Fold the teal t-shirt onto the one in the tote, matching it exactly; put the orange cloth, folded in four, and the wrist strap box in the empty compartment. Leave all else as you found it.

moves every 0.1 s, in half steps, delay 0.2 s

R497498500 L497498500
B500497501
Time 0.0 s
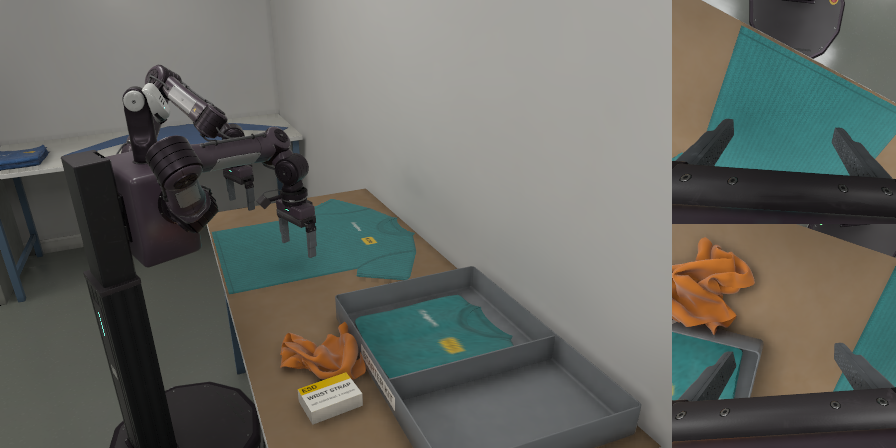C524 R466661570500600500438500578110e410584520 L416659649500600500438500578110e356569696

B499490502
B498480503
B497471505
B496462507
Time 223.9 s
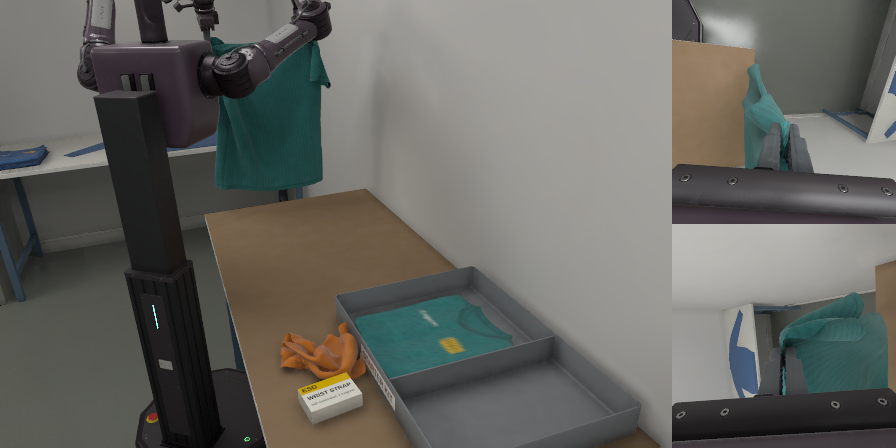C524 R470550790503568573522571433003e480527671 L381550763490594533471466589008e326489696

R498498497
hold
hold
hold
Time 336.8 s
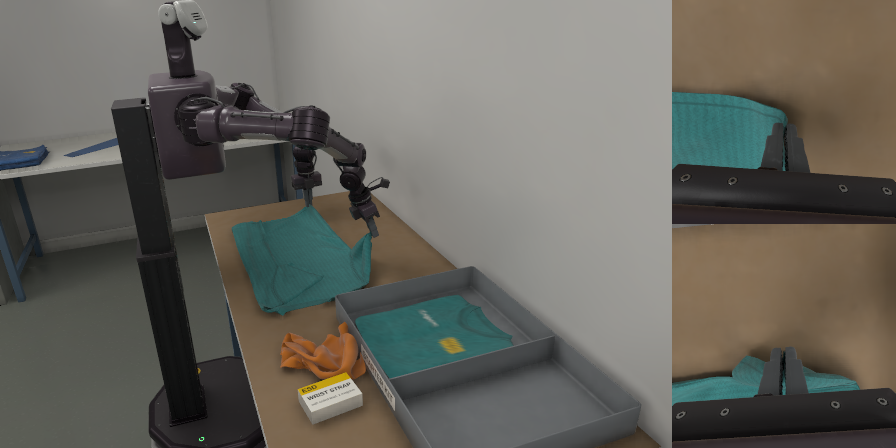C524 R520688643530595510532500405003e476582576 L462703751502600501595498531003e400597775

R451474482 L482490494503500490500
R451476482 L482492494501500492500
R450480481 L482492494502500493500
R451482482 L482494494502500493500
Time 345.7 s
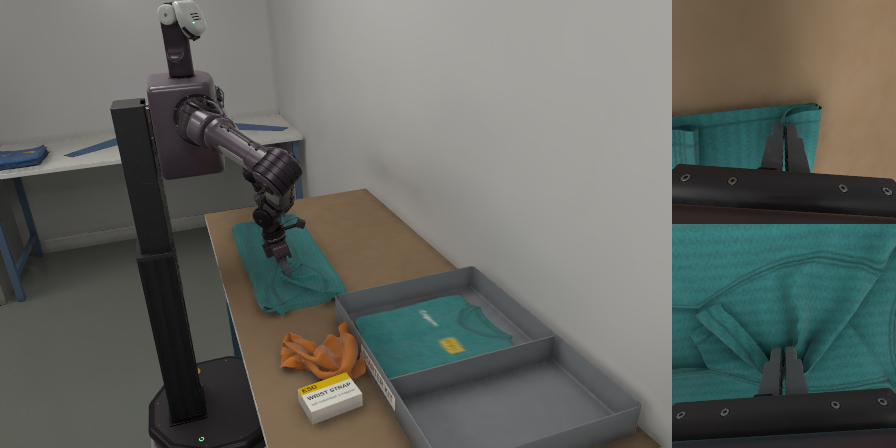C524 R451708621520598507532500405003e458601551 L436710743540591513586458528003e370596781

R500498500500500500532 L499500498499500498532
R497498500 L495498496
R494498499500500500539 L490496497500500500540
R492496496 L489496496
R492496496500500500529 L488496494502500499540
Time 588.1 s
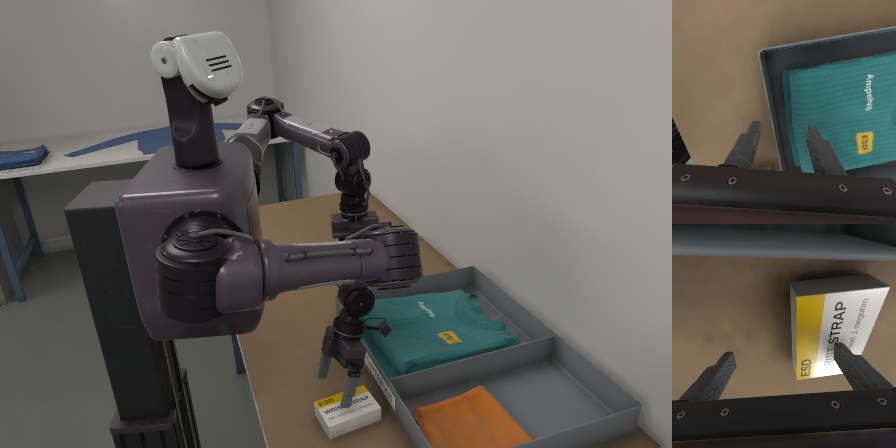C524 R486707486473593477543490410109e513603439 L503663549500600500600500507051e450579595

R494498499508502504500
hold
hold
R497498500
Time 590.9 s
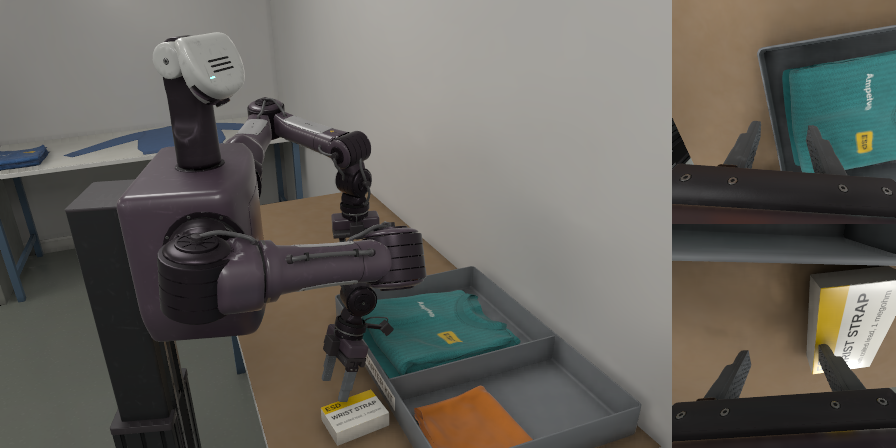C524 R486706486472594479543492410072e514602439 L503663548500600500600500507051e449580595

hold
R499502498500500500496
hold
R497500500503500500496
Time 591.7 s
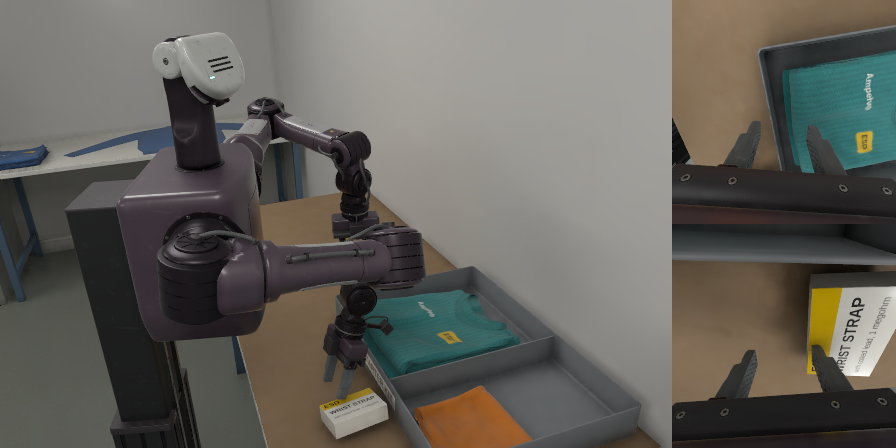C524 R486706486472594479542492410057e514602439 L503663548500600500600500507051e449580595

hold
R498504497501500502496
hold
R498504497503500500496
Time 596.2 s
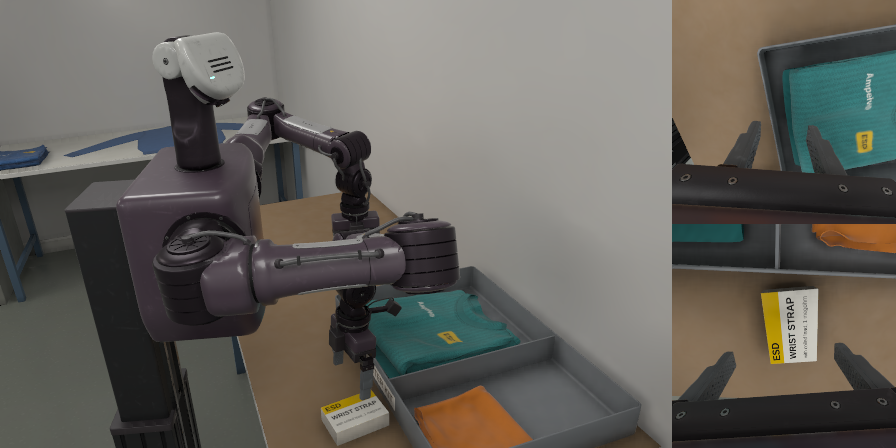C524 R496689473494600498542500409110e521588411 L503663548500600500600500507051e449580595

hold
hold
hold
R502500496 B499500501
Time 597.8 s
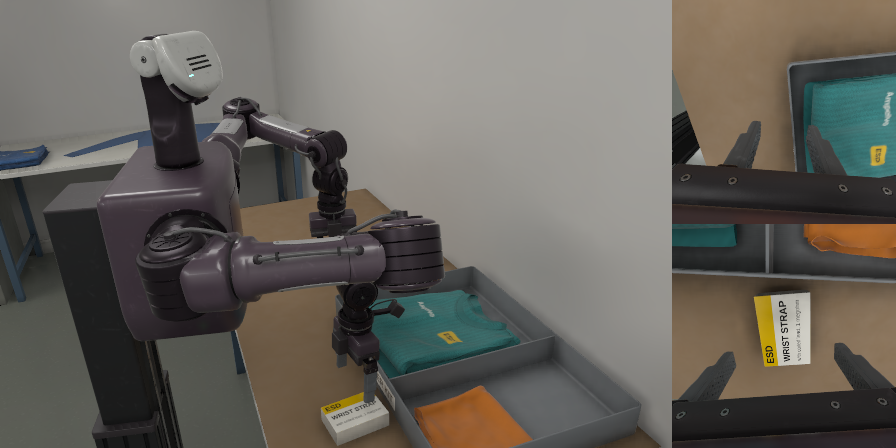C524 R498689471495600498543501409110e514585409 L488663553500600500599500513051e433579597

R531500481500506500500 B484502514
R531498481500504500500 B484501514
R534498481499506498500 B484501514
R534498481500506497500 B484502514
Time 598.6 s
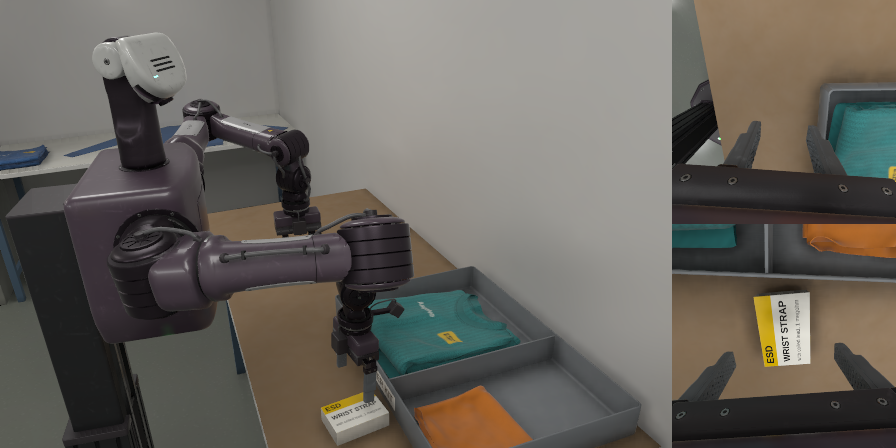C524 R498689471495600498542500409110e505584408 L466663559500600500598500521051e408579597

R525498486500504500500 B487501511
R522498486500504500500 B489501510
R520498487500504500500 B490501509
R520500490 B491501508
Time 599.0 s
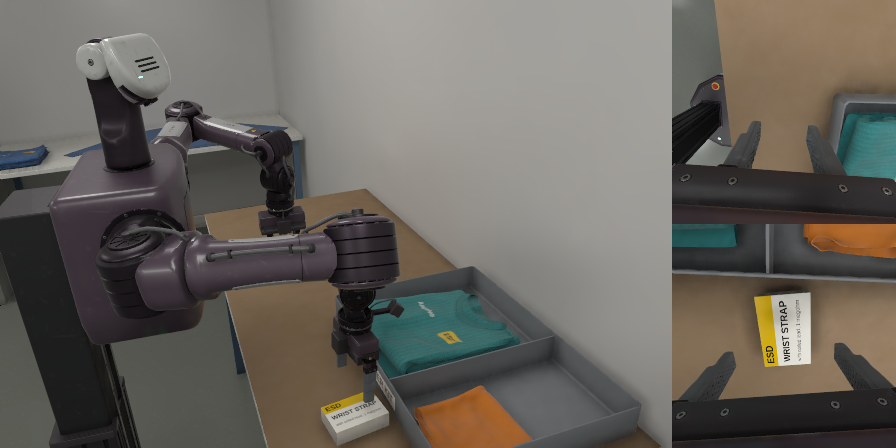C524 R498689471495600498542500409110e500584408 L457663560500600500597500525051e396579597

R514500492500502500500 B493501507
R509500493 B494501505
R508500494502502499500 B496501503
R504498495 B497500502
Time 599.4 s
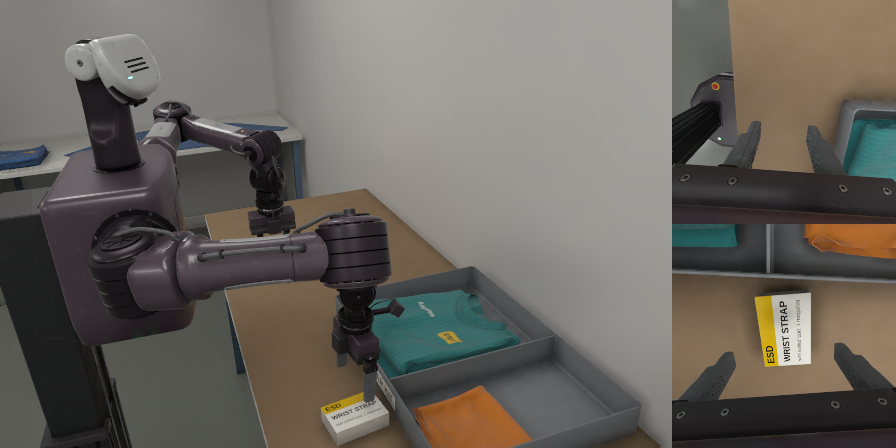C524 R498689472495600498543500410110e498583409 L451663561500600500596500527051e389579596

R501498494
hold
hold
hold
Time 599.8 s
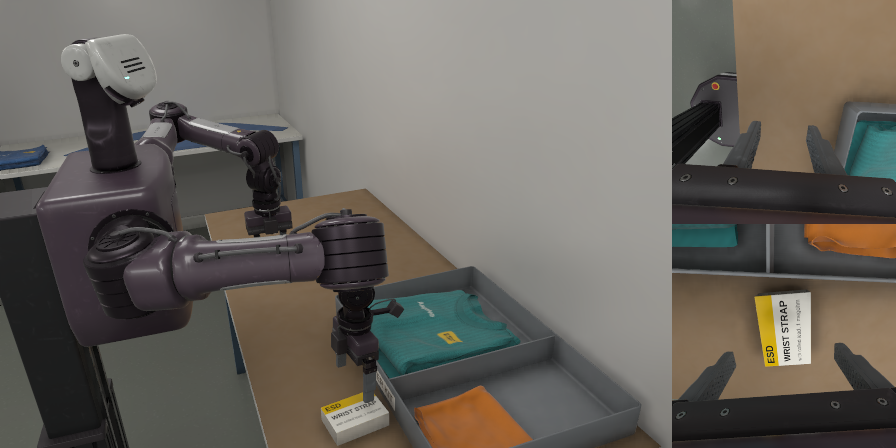C524 R498689471495600498543501410110e497583408 L449663561500600500596500527051e387579596

hold
hold
hold
R498504497500500497500
R499510498502500496500
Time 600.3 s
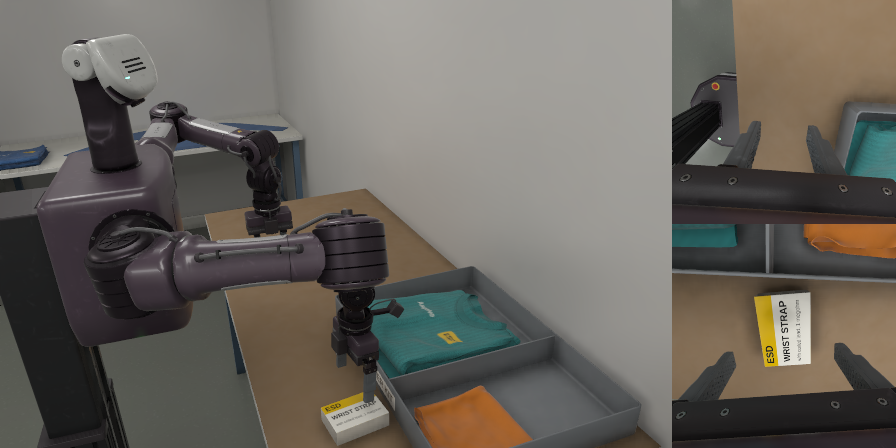C524 R498689471495600498543500410110e497583408 L449663561500600500596500527051e387579596

R498518497505500494500
R499524496505500491500
R499530496506502488500
R499532498506502485500
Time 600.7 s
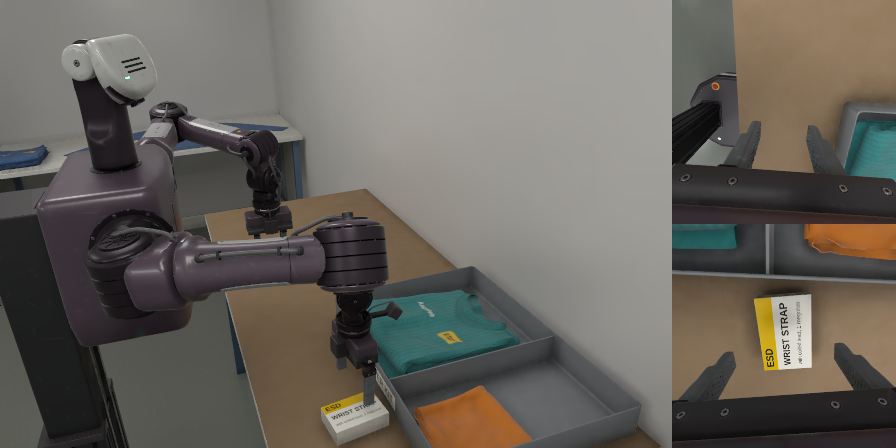C524 R498691471499600500543501410110e497585407 L449663561500600500596500527051e387579596

R498530497505500486500
R498524497504500489500
R498518497504502492500
R500512497504502495500
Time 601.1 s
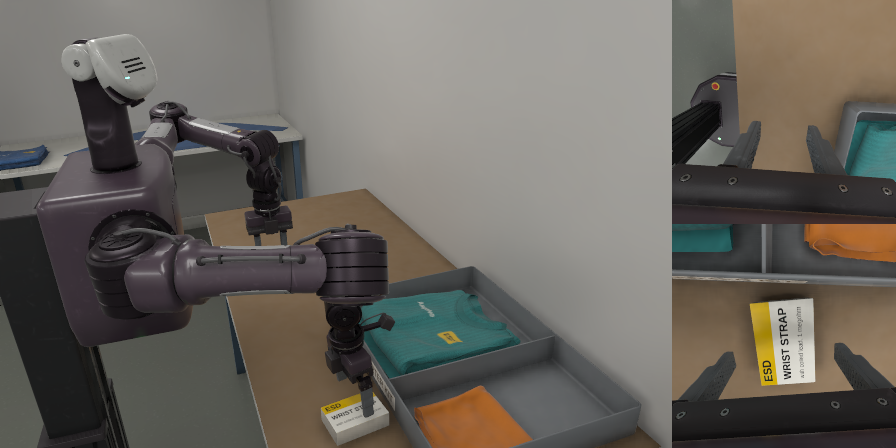C524 R498698471508600504542500409110e497589407 L449663561500600500596500527051e387579596

R500506497
R499502498502500499500
hold
hold
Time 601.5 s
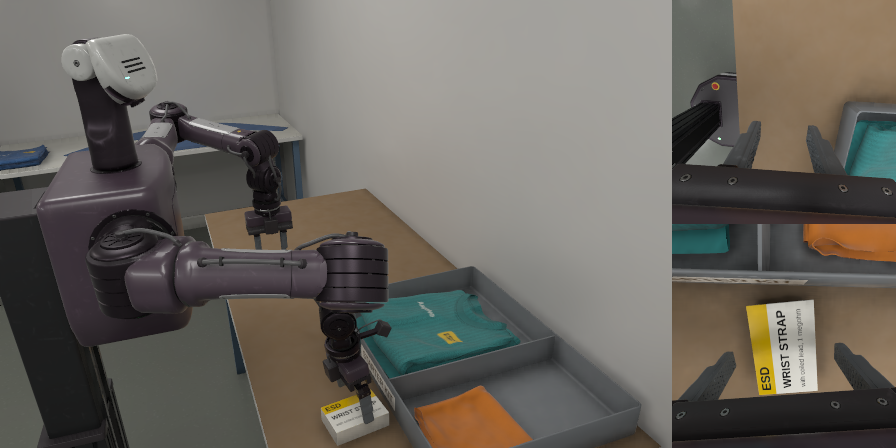C524 R498701471512599505541500409110e497591406 L449663561500600500596500527051e387579596

hold
R498502497
R498506497
R499508498
R499510498
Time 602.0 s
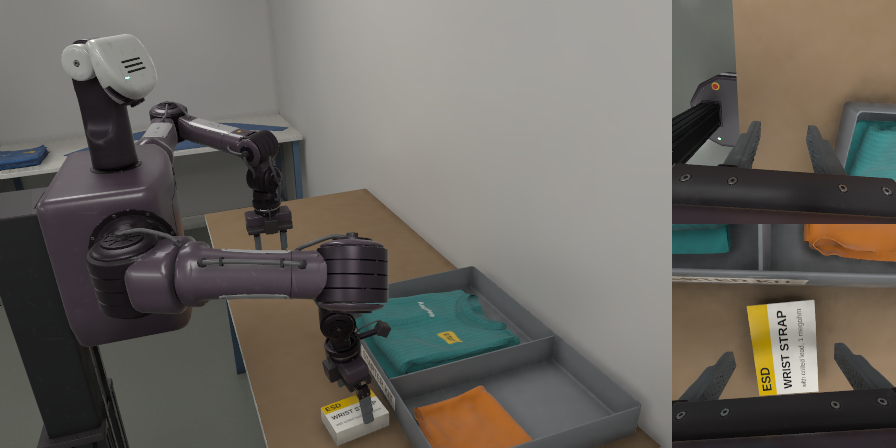C524 R498702471513599506541500409110e497591406 L449663561500600500596500527051e387579596

R500510497
R500510497
R499510498
R499510498
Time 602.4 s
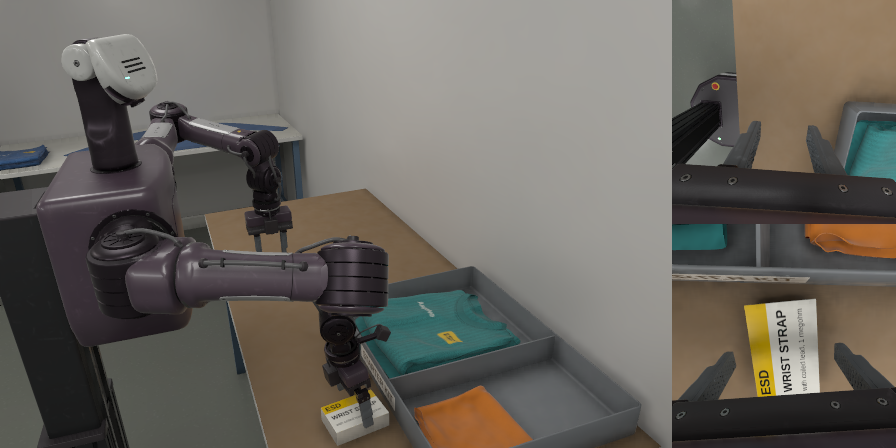C524 R498704471513599506541500409110e497592406 L449663561500600500596500527051e387579596

R499510498
R499510498
R499510498
R498510497
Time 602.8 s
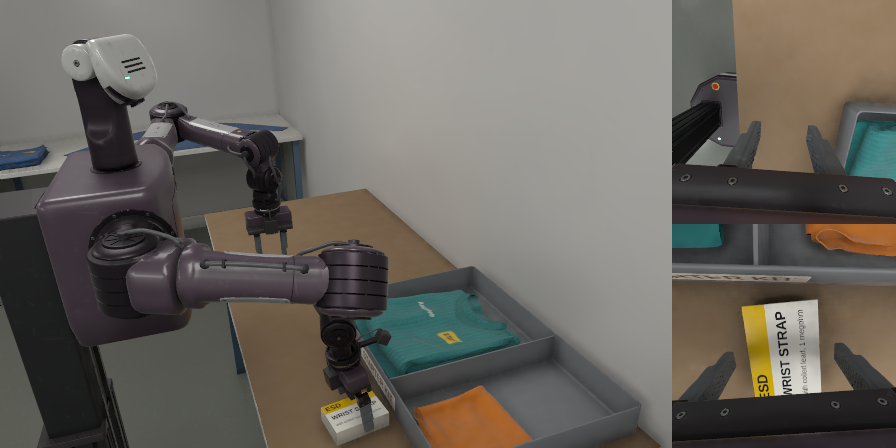C524 R498707471512599506541500409110e497594407 L449663561500600500596500527051e387579596

R498510497500498500500
R499510498
R499510498
R499510498
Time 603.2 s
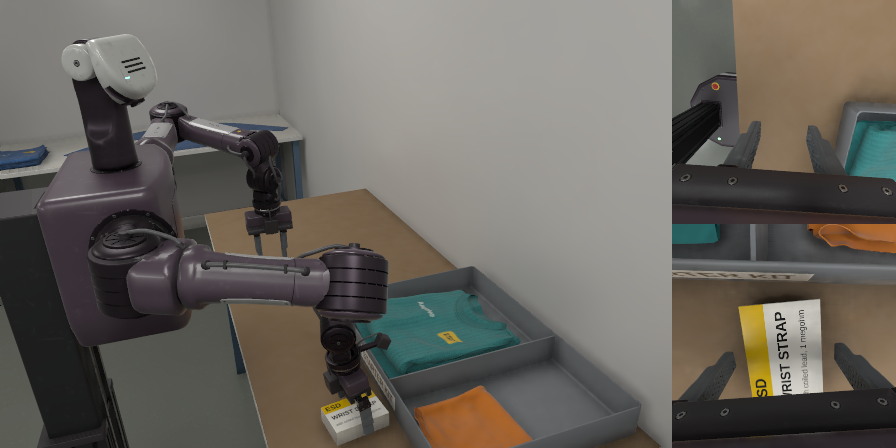C524 R498709471513599506542500409110e497595408 L449663561500600500596500527051e387579596

R500508497
R500508497
hold
R498502497
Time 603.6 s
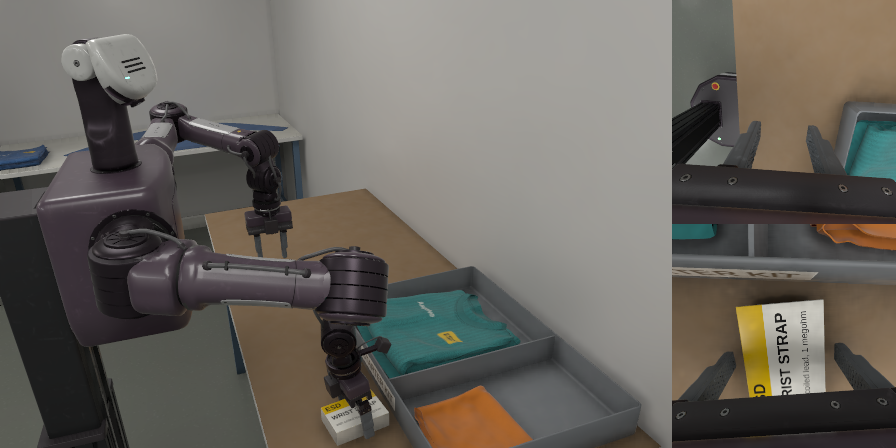C524 R498712471512599506542500409110e497597408 L449663561500600500596500527051e387579596

hold
hold
R499498498
R499498498500500500496
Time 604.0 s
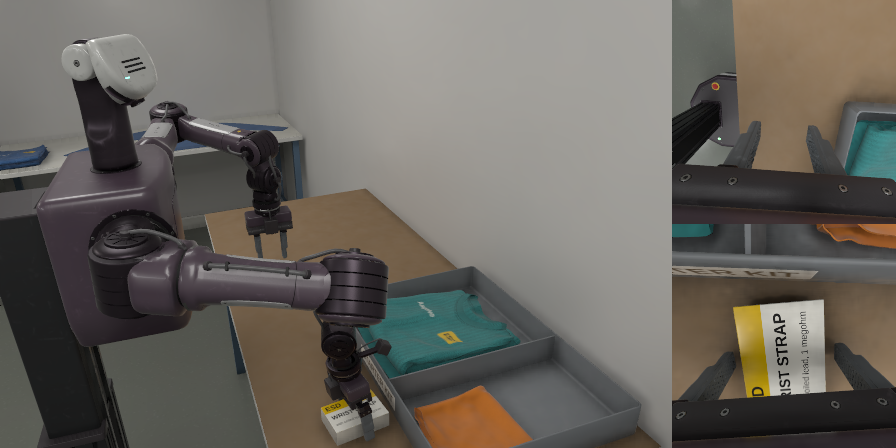C524 R498713471512599506542500409110e497598408 L449663561500600500596500527051e387579596

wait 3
R499500498502500499496
hold
R498498497500500500496
R499498498
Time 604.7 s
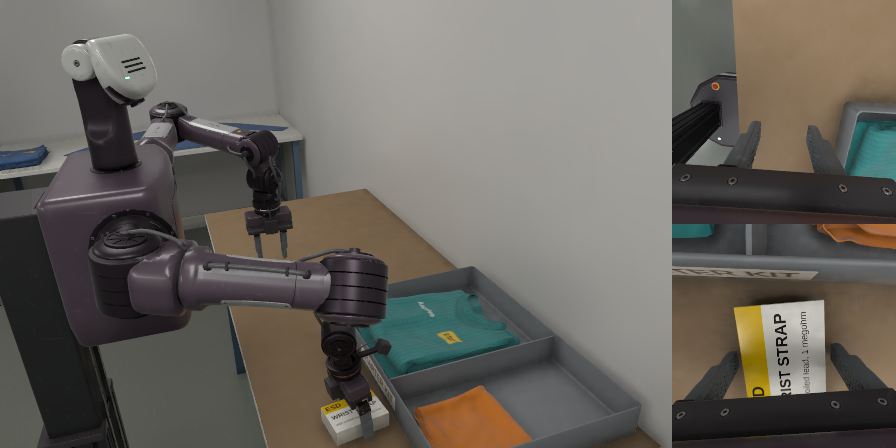C524 R498713471513599506542500409102e497598408 L449663561500600500596500527051e387579596

R499498498500500500496
hold
R499500498500500500496
hold
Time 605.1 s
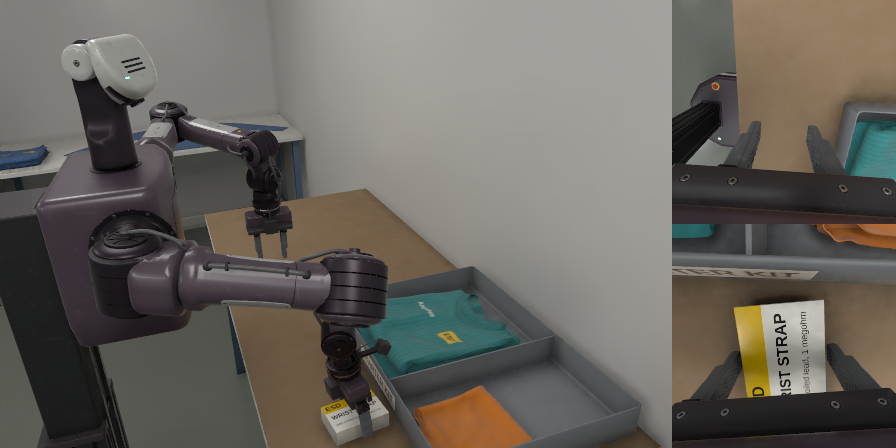C524 R498712471513599506542500409094e497598408 L449663561500600500596500527051e387579596

R499498498500500500496
hold
R499498498500500500496
hold
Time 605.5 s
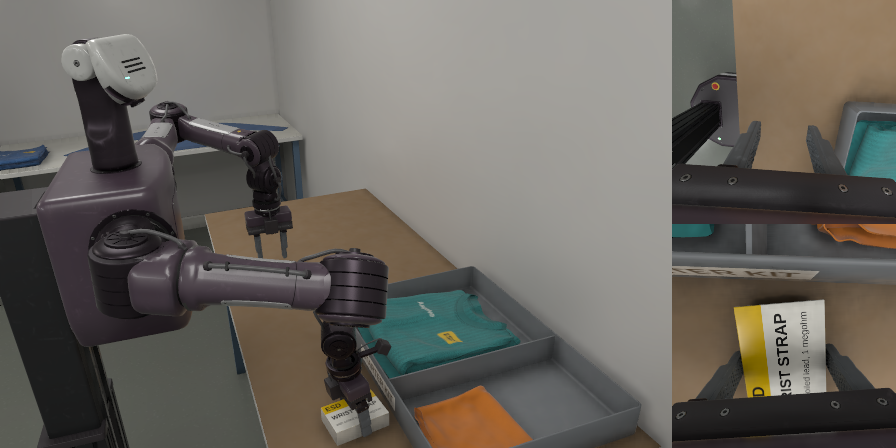C524 R498713471513599506542500409086e497598408 L449663561500600500596500527051e387579596

R498500497500500500496
hold
R498500497500500500496
hold
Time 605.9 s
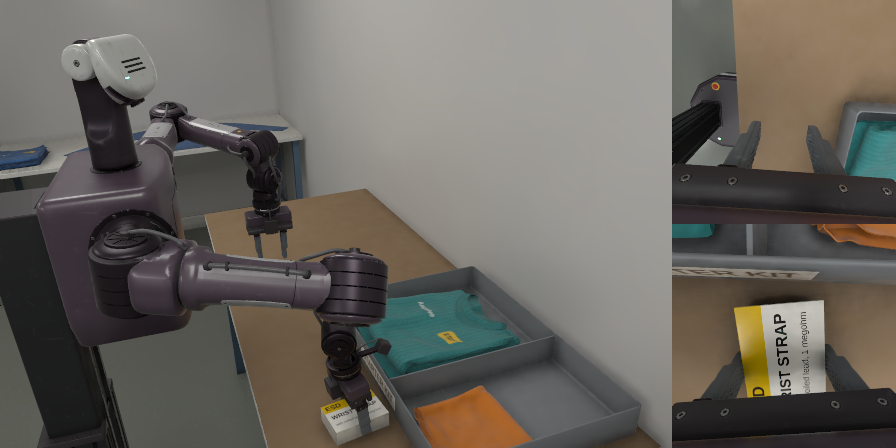C524 R498712471513599506542500409080e497598409 L449663561500600500596500527051e387579596

R499500498500500500496
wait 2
R498492497
R495482496e502486499
R496470498e504476495
R498462497502500499500
R496454498
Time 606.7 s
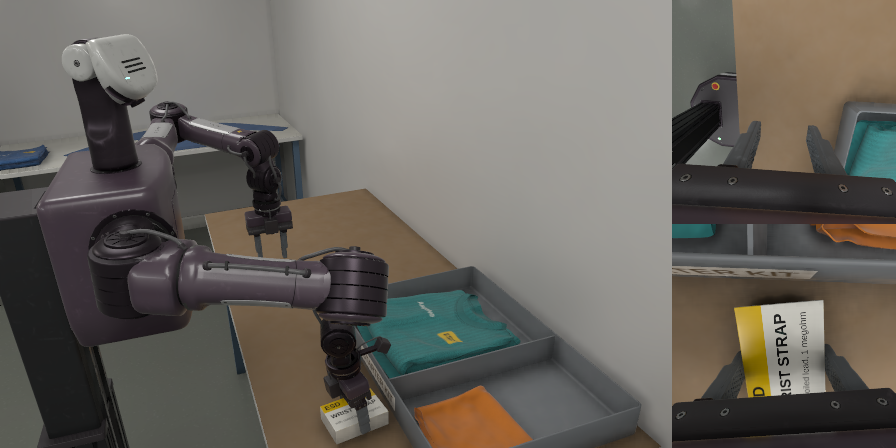C524 R497711471512599506542500409079e497596408 L449663561500600500596500527051e387579596

R498446497500502500500
R501442494500504500500
R502440493500504500500
R507442492500506500500
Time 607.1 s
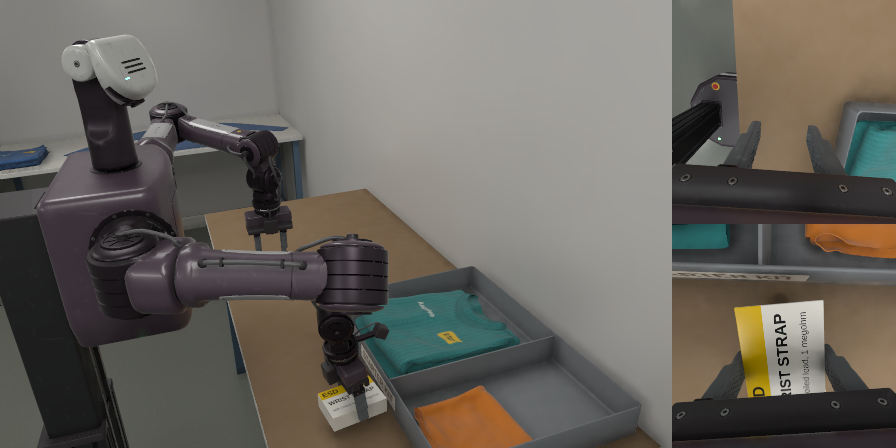C524 R497701471513599506541500409079e497590405 L449663561500600500596500527051e387579596

R509448493500506500500
R513462490500506500500
R519474488500508500500e497482492
R529482488500508500500e497482492
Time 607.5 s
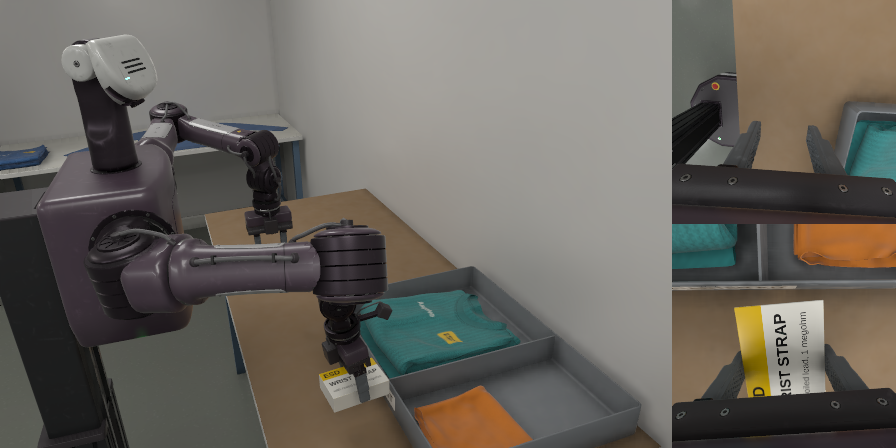C524 R499689470513599506538500407079e496584401 L449663561500600500596500527051e387579596

R539486488500508500500e498494494
R547488486500508500500e498498494
R555490485500508500500
R553492487500508500500
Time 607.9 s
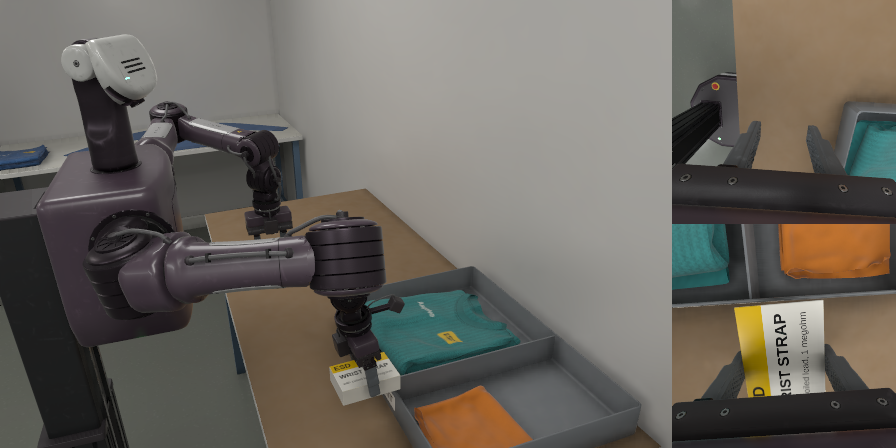C524 R505684467513599505532500405079e495580399 L449663561500600500596500527051e387579596

R549494488500508500500
R538498491
R527498492502502499500
R514498495
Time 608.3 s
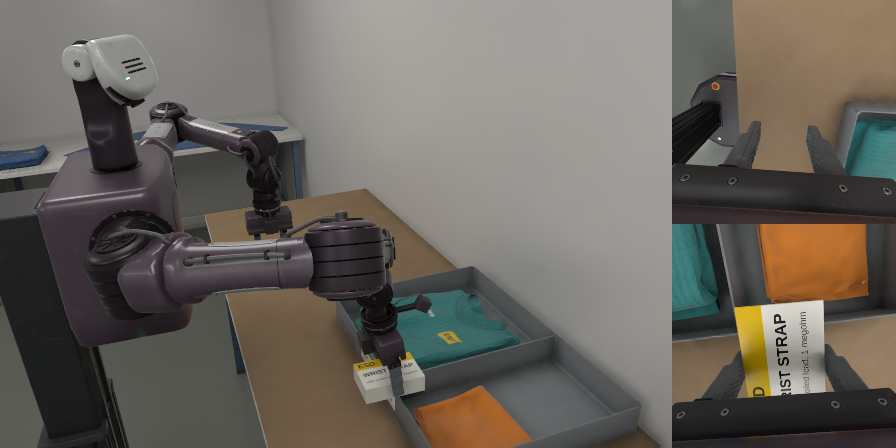C524 R517683465513599504526500403079e495580398 L449663561500600500596500527051e387579596

hold
hold
hold
hold
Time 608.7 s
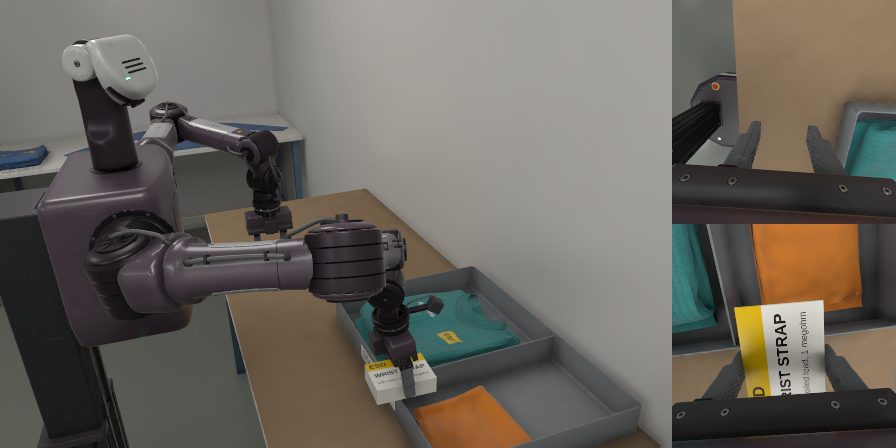C524 R521683464514599504525501403079e495580397 L449663561500600500596500527051e387579596

hold
B505499501
B514498504
B524496507
B532495509
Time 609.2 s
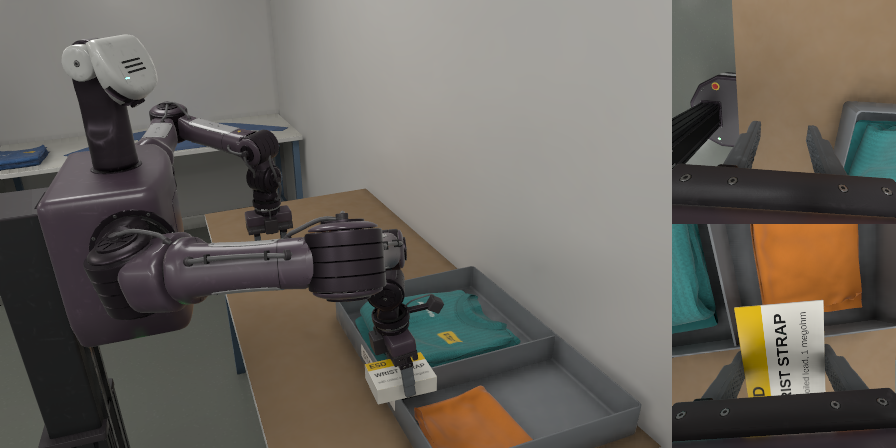C524 R521682465514599504525501403079e495580397 L450662562500600500596500528051e387579596

B539494510
B544493511
B545492512
B544493513
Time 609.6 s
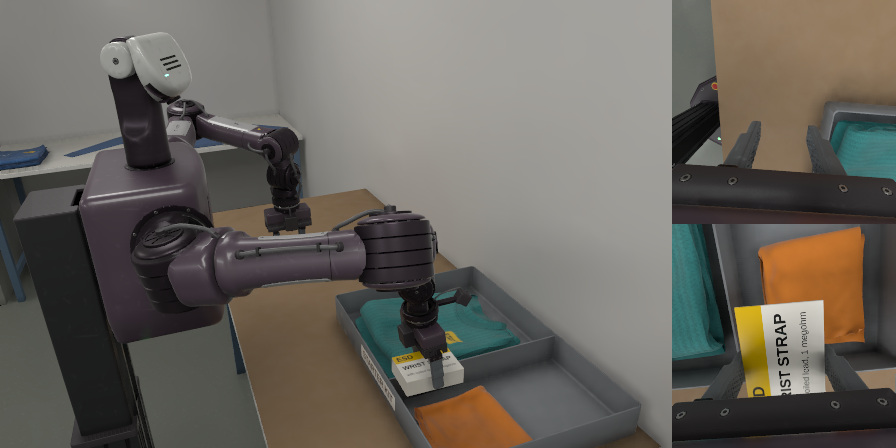C524 R537683470513599505528501404079e511580402 L463663565500600500595500530051e398579598

B541494512
B536494510
B529495508
B520497505
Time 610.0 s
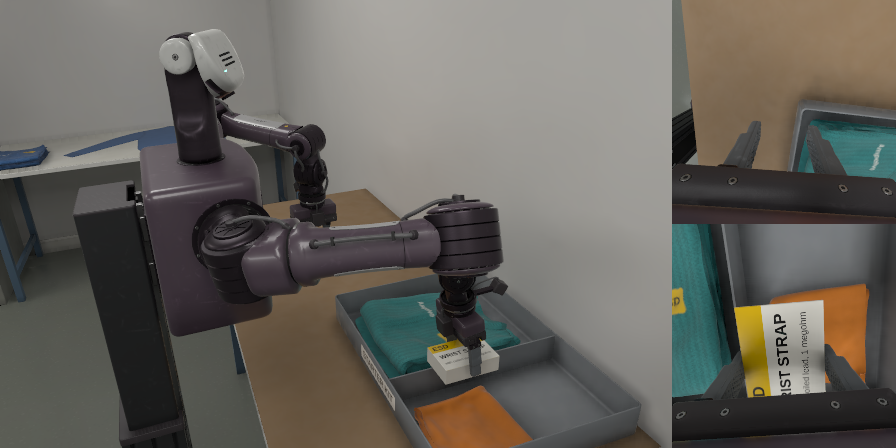C524 R556683478513599505532501405079e532580409 L478663570500600500594500534051e412580600

B511498503
hold
hold
hold
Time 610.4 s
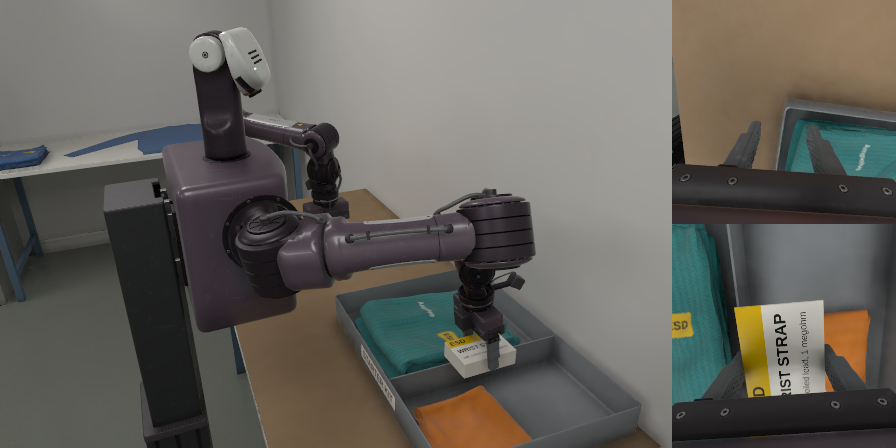C524 R564683481513599505533501406079e543580412 L485663572500600500594500535051e419580602

hold
hold
hold
hold
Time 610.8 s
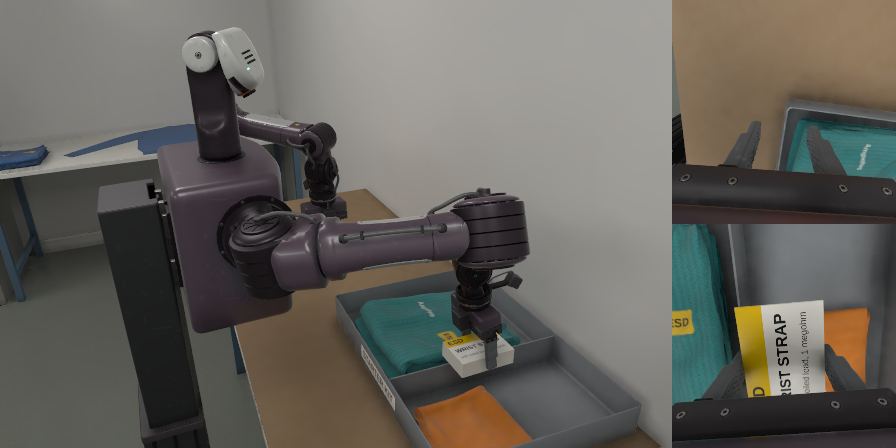C524 R563683481513599505533501406079e543580412 L484663572500600500594500535051e419580601

hold
R507498492
R519498488
R529500485
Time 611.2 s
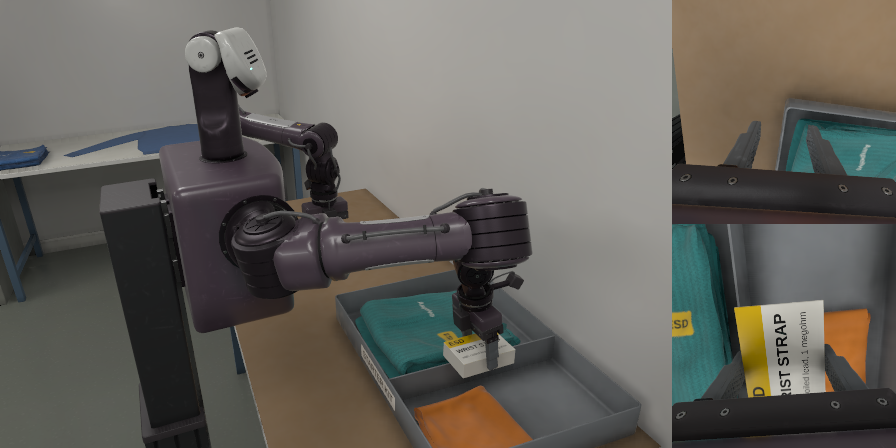C524 R563683481513599505533501406079e543580412 L484663572500600500594500535051e419580601

R539500482500502500500
R547498479
R550498479
R552500482
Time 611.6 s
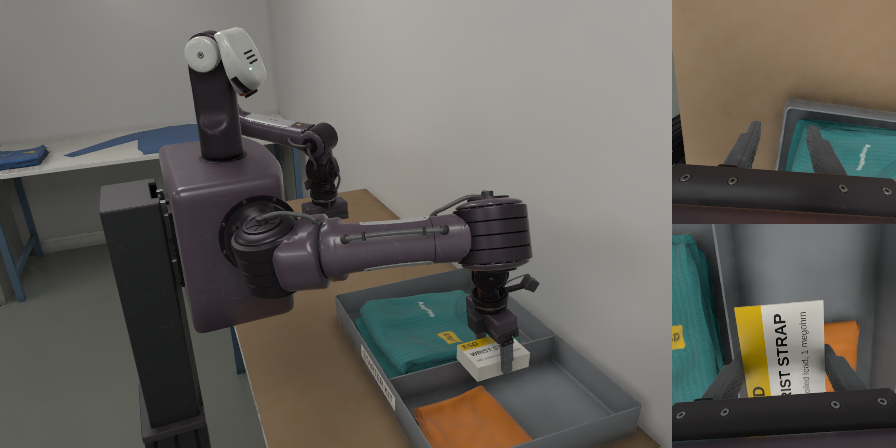C524 R571683478513599505532501405079e543581411 L484663572500600500594500535051e419579601

R552502485499502498500
R550500489
R548502493500502500500
R546508497
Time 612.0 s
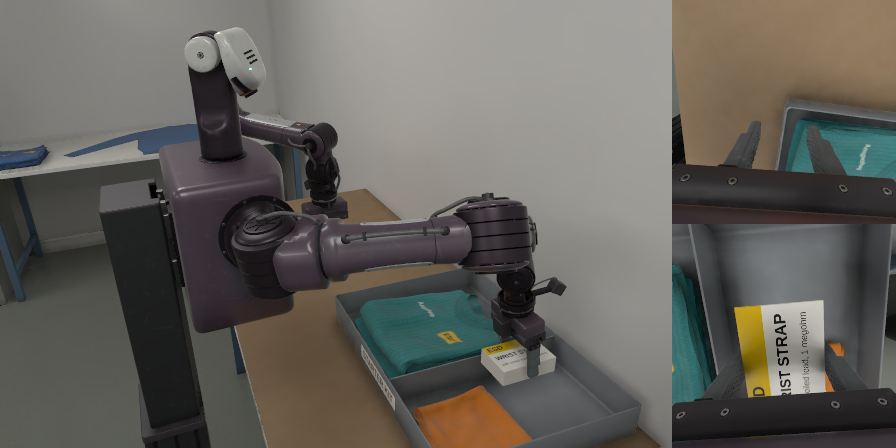C524 R583684475513599504532500405079e543581412 L484663572500600500594500535051e419579601

R543516500
R537524502
R530526502
R521522501
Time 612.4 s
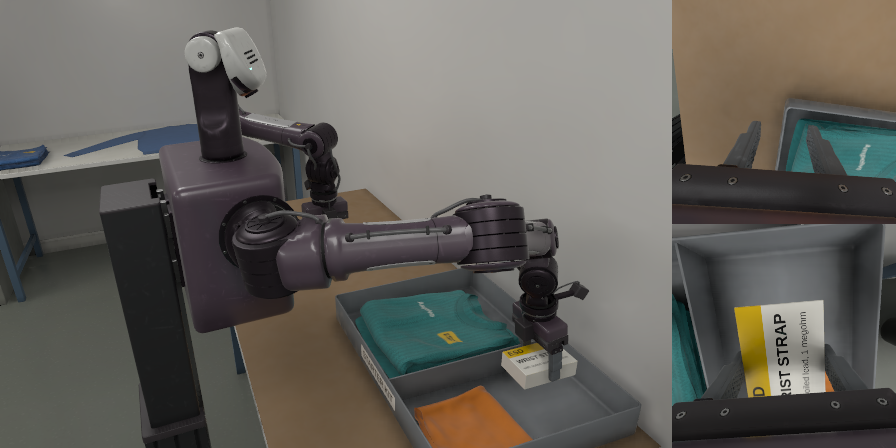C524 R593687475513599504531500405079e544584417 L484663572500600500594500535051e419580601

R516514501
R507506499
hold
hold
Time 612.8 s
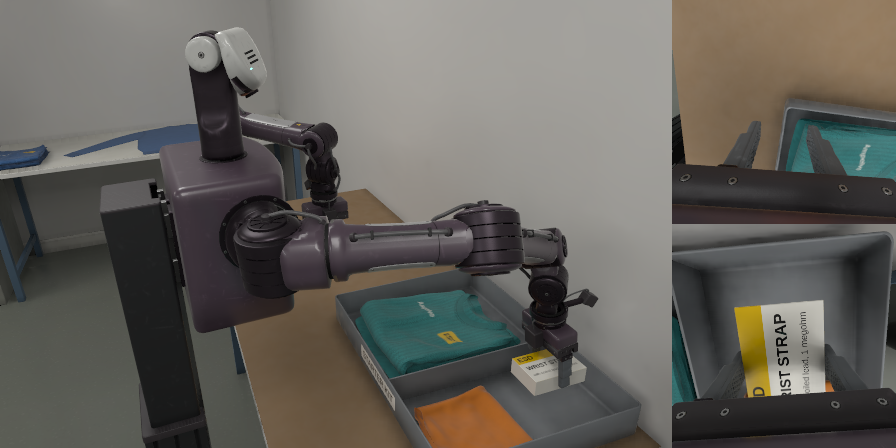C524 R598691475513599504531500405079e544588422 L484663572500600500594500535051e419580601

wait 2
R498504497
R498510497
R499516498
R499520498
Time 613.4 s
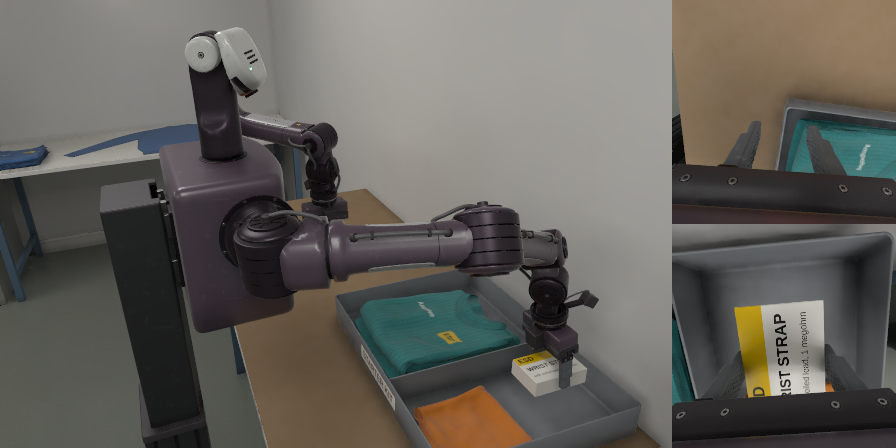C524 R598692475513599504531500405079e544589422 L484663572500600500594500535051e419580601

R499524498
R499528498500502500500
R499530498
R500530500
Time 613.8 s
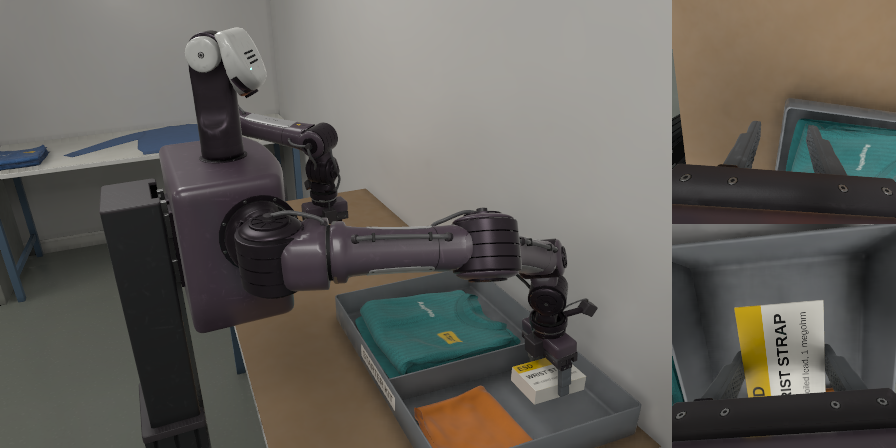C524 R598698475513599504531500405079e544591423 L484663572500600500594500535051e419580601

R499528498
R499522498
R499516496
R500510497
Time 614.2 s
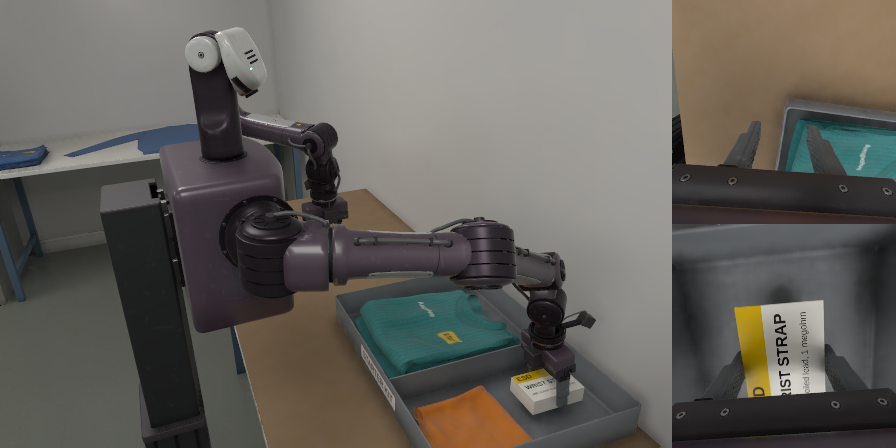C524 R599704476513599504530500405079e544596426 L484663572500600500594500535051e419580601

hold
R496500498
hold
hold
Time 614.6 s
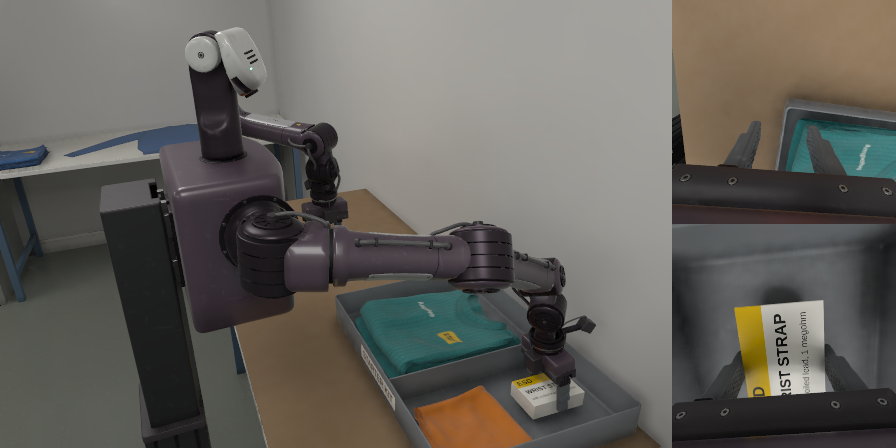C524 R599707476513599504530500405079e544598427 L484663572500600500594500535051e419580601

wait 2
R499500498
R499502498
R498506497
R498506497
R498506497
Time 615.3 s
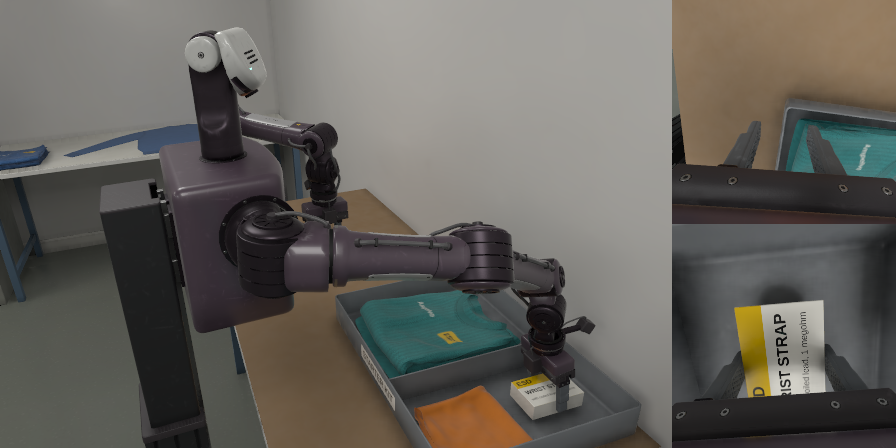C524 R599707476513599504530500405079e544599428 L484663572500600500594500535051e419580601

R499508498
R499508498
R498506497
R498506497500500497500
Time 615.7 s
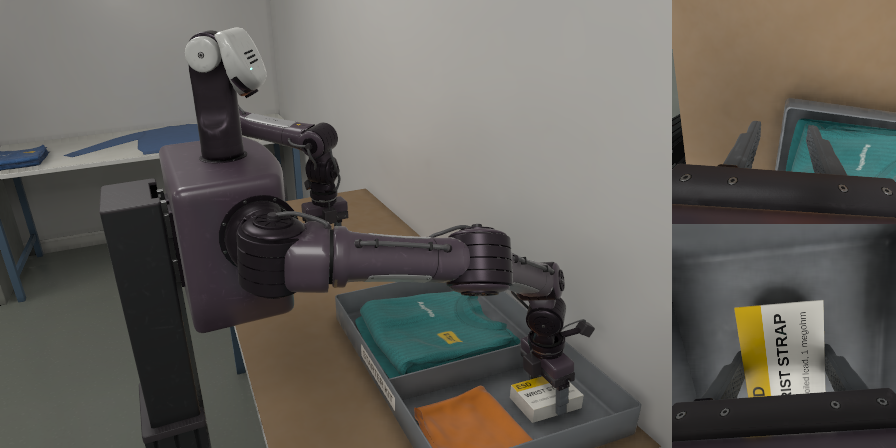C524 R599709476513599504530500405079e544600428 L484663572500600500594500535051e419580601

R498506497
R499506496
R500506497
R499506498500498500500
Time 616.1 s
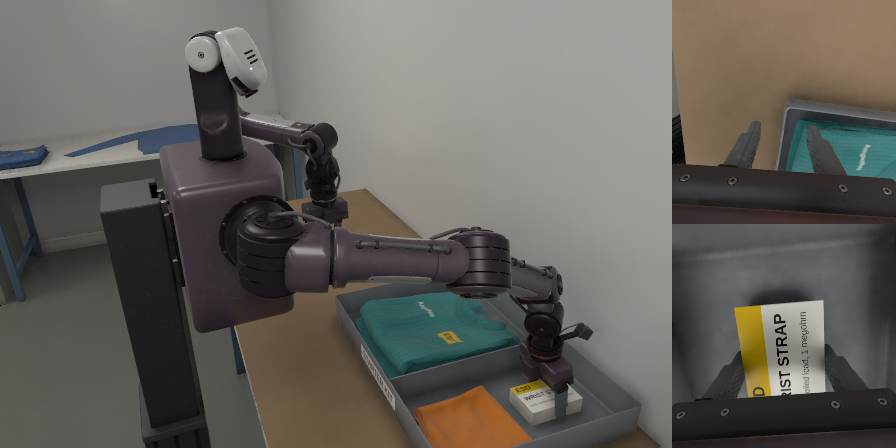C524 R599711476514599504530500405079e544601428 L484663572500600500594500535051e419580601

R498498497500500500500
hold
hold
hold
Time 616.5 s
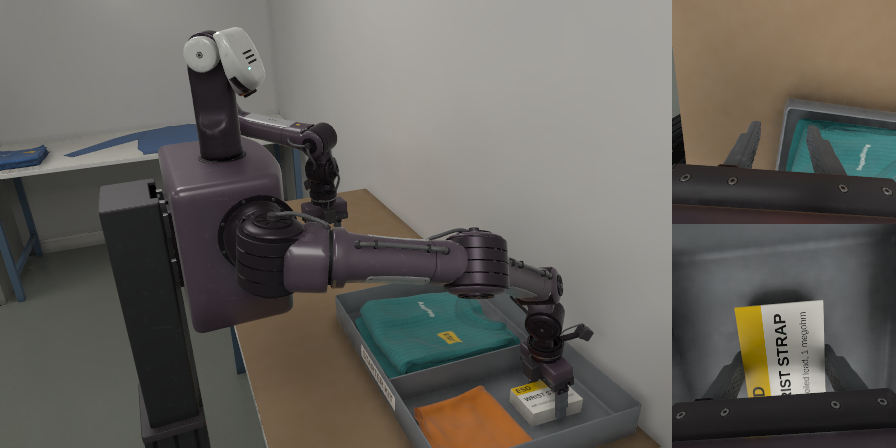C524 R599711476514599504530500405079e543602429 L484663572500600500594500535051e419579602

hold
hold
R499498498500500500531
hold
hold
